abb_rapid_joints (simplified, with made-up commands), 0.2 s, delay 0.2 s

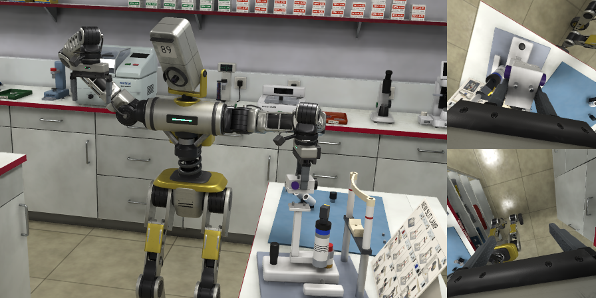R joints -5 132 44 103 -39 106 -140, 301 -269 483, 0 0 -100, 0 -100 0, 110. L joints 107 62 -89 69 -88 108 -68, 474 458 315, 0 0 -100, -97 -25 0, 49. Torso joints 415. Base. Camera 2003 475 846, -95 -16 -28, -18 98 4
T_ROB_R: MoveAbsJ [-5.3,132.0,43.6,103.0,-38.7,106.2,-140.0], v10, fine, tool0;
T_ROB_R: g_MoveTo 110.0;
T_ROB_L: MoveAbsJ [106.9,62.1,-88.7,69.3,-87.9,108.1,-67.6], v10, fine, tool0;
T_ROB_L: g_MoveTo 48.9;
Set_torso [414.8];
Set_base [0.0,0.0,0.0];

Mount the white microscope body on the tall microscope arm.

T_ROB_R: MoveAbsJ [-5.3,131.9,43.5,103.0,-38.7,106.3,-140.0], v10, fine, tool0;
T_ROB_L: MoveAbsJ [104.1,59.2,-89.1,64.5,-88.8,105.0,-75.3], v100, fine, tool0;
T_ROB_L: g_MoveTo 38.9;
Set_base [0.1,0.0,0.0];
